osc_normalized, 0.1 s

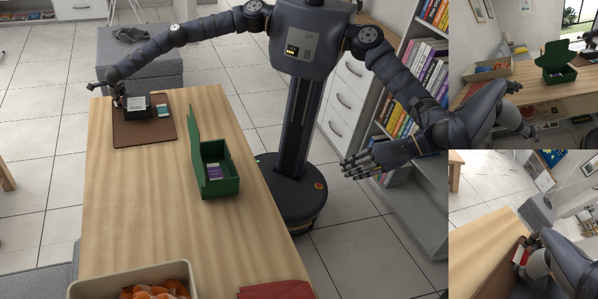R 463 -696 20, -9 6 -99, -53 -85 0, 24, tips 15 20 124, 15 75 125, 7 43 71, -9 40 63, -21 40 57. L 561 361 264, -18 -47 -86, -81 57 -14, 96, tips 15 12 123, 21 -106 124, 4 -106 125, -13 -107 122, -28 -104 102. Base. Camera 1366 372 927, -65 -36 -67, -51 86 3

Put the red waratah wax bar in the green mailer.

[-0.001, 0.000, 0.078, 0.000, 0.000, 0.000, 0.80, 0.000, 0.000, 0.000, 0.000, 0.000, 0.000, 0.001, 0.000, -0.006, 0.000, 0.000, 0.000, 0.000, 0.000, 0.000, 0.000, 0.000, 0.000, 0.000, 0.000, 0.000, -1.00, 0.000, 0.000, 0.000, 0.000, 0.000, 0.000, 0.000, 0.000, 0.000, 0.000, 0.000, 0.000, 0.000, 0.000, 0.000, 0.000, 0.000, 0.000]
